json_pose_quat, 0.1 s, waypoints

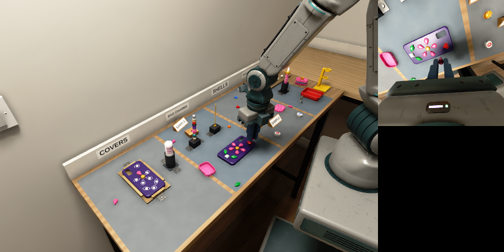R 372 12 72, 0 0 -100, -52 -86 0, 13. Base. Camera 205 657 611, 44 -66 -61, -85 -53 -4
{"arm": {"position": [0.372, 0.012, 0.072], "rotation": [0.002, 0.963, -0.269, 0.002], "gripper": 0.013}, "base": [0.000, 0.000, 0.000]}

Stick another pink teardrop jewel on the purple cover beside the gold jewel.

{"arm": {"position": [0.415, 0.091, 0.072], "rotation": [-0.002, 0.965, -0.264, 0.002], "gripper": 0.010}, "base": [0.000, 0.000, -0.001]}
